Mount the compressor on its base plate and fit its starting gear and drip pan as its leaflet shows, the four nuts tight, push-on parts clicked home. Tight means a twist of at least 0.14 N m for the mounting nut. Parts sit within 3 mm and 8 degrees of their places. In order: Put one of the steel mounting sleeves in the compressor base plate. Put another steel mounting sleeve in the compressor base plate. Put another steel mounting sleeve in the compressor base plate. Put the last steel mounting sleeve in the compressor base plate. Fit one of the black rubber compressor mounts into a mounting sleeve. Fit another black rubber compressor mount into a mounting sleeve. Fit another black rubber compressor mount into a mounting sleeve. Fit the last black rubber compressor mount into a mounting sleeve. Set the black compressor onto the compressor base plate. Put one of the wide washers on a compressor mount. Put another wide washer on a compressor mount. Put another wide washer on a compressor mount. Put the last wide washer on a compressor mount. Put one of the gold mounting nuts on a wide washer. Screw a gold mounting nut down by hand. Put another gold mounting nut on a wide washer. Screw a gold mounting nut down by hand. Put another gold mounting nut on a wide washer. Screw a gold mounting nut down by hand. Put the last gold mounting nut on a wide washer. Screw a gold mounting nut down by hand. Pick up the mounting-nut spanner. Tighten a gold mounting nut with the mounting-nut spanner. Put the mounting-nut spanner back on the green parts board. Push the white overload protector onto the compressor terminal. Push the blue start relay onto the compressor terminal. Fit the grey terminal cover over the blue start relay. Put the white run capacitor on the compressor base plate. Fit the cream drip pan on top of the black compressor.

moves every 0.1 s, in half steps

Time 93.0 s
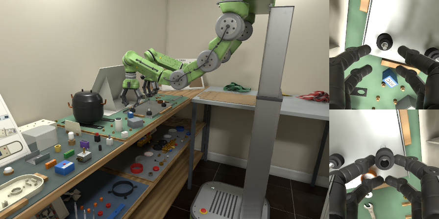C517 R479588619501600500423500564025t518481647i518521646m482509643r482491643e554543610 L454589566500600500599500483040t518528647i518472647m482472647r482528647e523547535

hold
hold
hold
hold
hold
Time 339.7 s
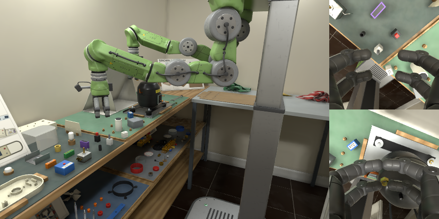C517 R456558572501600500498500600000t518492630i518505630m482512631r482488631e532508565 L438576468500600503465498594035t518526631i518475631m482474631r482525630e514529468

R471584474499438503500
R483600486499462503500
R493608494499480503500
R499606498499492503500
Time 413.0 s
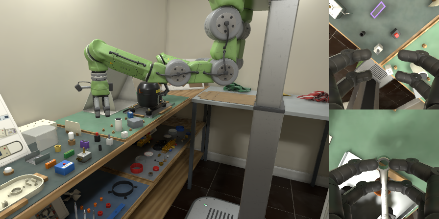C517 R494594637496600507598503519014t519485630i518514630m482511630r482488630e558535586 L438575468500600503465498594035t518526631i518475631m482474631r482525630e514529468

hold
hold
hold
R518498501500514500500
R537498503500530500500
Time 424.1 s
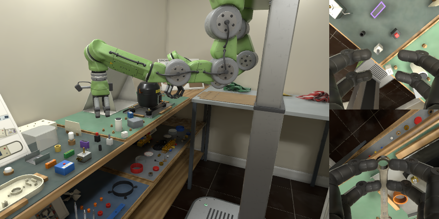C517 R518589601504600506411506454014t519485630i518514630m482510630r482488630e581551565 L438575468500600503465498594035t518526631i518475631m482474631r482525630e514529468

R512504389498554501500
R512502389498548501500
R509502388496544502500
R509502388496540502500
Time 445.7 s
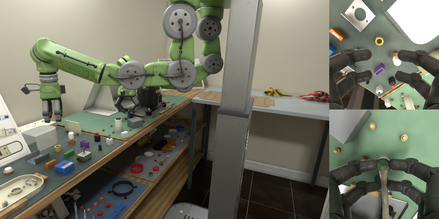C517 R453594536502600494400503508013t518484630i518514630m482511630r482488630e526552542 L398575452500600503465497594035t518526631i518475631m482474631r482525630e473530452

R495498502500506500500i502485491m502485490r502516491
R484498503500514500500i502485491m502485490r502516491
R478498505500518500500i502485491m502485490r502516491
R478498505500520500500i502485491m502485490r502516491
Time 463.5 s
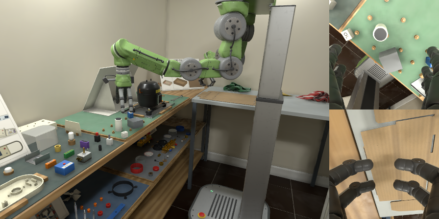C517 R591593724498600496585500447028t518478630i518522630m482522631r482478631e603523649 L455574504500600502466498594126t518574647i518426646m482426646r482574647e529530503

hold
hold
L505498498500474500500t500494500i500506500m500506500r500494500
L510496498499444498500t500488500i500512500m500512500r500489500
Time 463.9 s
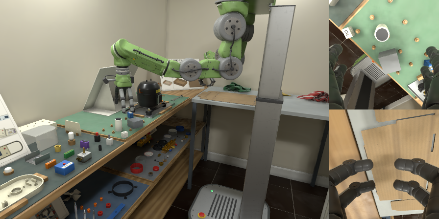C517 R591592724498600497585500447028t518478630i518522630m482522631r482478631e603523649 L455574504500600502454498589125t518571647i518430647m482430647r482570647e530531503

L512496497498422496500i500512500m500512500r500489500
L511496495498410496500t500491500i500511500m500511500r500489500
Re498502501 L510496493497404497500t500494500i500512500m500511500r500489500e501500502
L510498493496402495500t500494500i500512500m500511500r500489500e501494502
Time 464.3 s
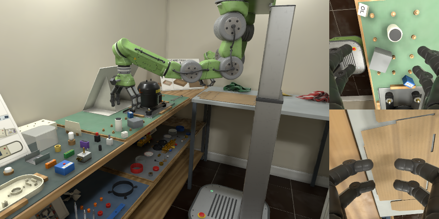C517 R591592724498600497585500447028t518478630i518522630m482522631r482478631e603523649 L457573503501600500409501542098t518559647i518445647m482445647r482556647e530532503

L510496493497402497500t500494500i500512500m500511500r500489500
L509498491497402497500t500493500i500512500m500511500r500489500
L509498491495402498500t500493500i500512500m500512500r500489500
L508498490495402498500t500492500i500512500m500512500r500489500
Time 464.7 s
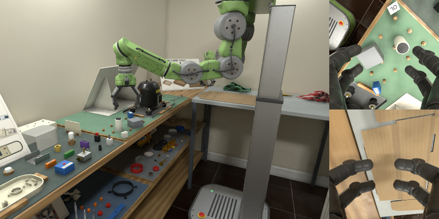C517 R591593724498600497585500447028t518478630i518522630m482522631r482478631e603523649 L459573502503600499404502471075t518550647i518459647m482458647r482543647e530534503

L507500490496402500500t500491500i500512500m500512500r500489500
L506502489494402501500t500491500i500512500m500512500r500488500
L508502488493402499500t500491500i500505500m500511500r500488500
L508502488493402499500t500490500i500505500m500505500r500494500
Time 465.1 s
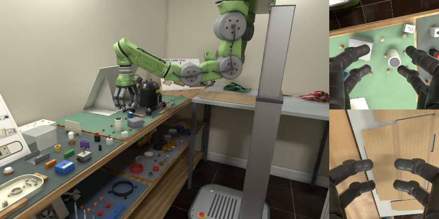C517 R591593724498600497585500447028t518478630i518522630m482522631r482478631e603523649 L460573500504600497448499415053t518539647i518470647m482472647r482530647e530536503

L505504487494402501500t500488500i500504500m500504500r500495500
L503506483492402501500i500501500m500501500
L503506481492402501500t500497498i500508498m500508498r500492498
L500508480490402502500t500497500i500501500m500501500r500499500
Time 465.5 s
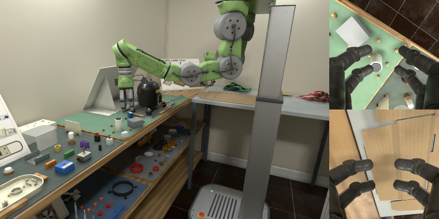C517 R591593724498600497585500447028t518478630i518522630m482522631r482478631e603523649 L461575497507600495517494402038t518530646i518475646m482476646r482524646e530536503

L499510478491402504500t500496499i500503499m500503499r500496499
L499512478489402505500t500492499i500506499m500506499r500493499
L500514476489402505500t500499500i500499500m500498500r500501500
L501516473489402505500t500501501i500497501r500504501
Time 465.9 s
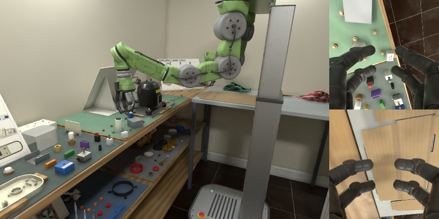C517 R591593724498600497585500447028t518478630i518522630m482522631r482478631e603523649 L460578492508599492578488438031t518525646i518478646m482478646r482522646e529538502

L500518471489402505500t500502501m500495501
L502518471488402508500
L503520468486404508500r500501500
L505524467486404508500
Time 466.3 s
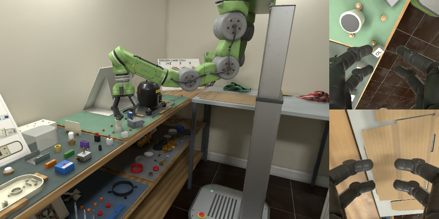C517 R591593724498600497585500447028t518478630i518522630m482522631r482478631e603523649 L460582486510599489599490506036t518526647i518474647m482474646r482526647e528541500

L504526465486404508500
L505526463486406508500
L507524466488422508500
L506518475492444506500
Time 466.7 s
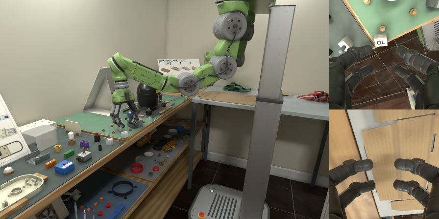C517 R591592724498600497585500447028t518478630i518522630m482522631r482478631e603523649 L461587479512598488578498563036t518526647i518474647m482474646r482526647e527546498

L502508486495470504500
hold
hold
L502500499
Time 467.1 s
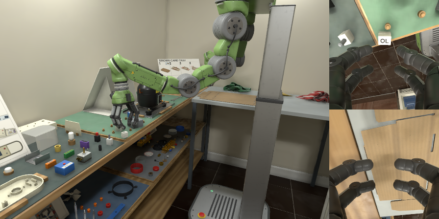C517 R591592724498600497585500447028t518478630i518522630m482522631r482478631e603523649 L461588478512598487572500569036t518526647i518474647m482474646r482526647e527547497

hold
L502502499
L502518499
L501536497e504516500
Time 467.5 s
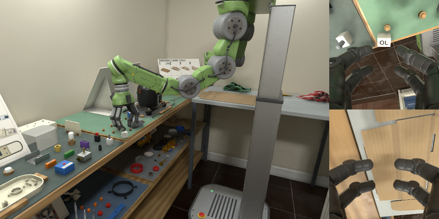C517 R591592724498600497585500447028t518478630i518522630m482522631r482478631e603523649 L461590478512598487572500569036t518526647i518474647m482474646r482526647e527549497

L501542497e508514499
Re498498501 L502540499e506518499
L504524498
L501506497501500502500
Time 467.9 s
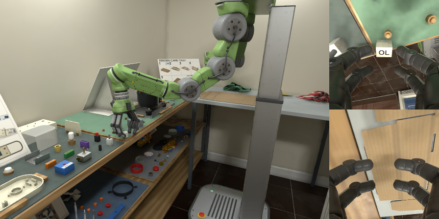C517 R591592724498600497585500447028t518478630i518522630m482522631r482478631e603523649 L461598478512598487572500569036t518526647i518474647m482474646r482526647e528552498

hold
L502500499
Lt500497500i500503500m500503500r500497500
Lt500491500i500509500m500508500r500491500
Lt500488500i500512500m500512500r500488500
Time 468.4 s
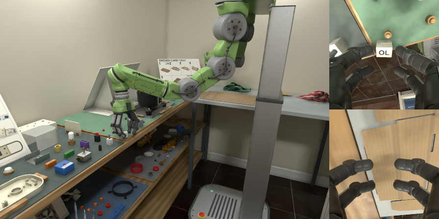C517 R591592724498600497585500447028t518478630i518522630m482522631r482478631e603523649 L461598478512599488572500569030t518523647i518477647m482477647r482523647e528552498

Lt500497499i500504499m500504499r500495499
Lt500490496i500515494m500514495r500485494
Lt500482491i500526487m500523488r500477488
Lt500477489i500531484m500528485r500472485
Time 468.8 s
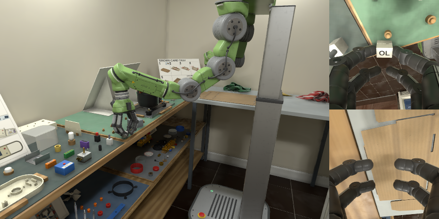C517 R591592724498600497585500447028t518478630i518522630m482522631r482478631e603523649 L461598478512599488572500569019t518517646i518483646m482493642r482507642e528552498

Li500530485m500519490r500482490
Lt500478490i500531485m500518491r500483491
hold
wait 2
L503482501502504499500
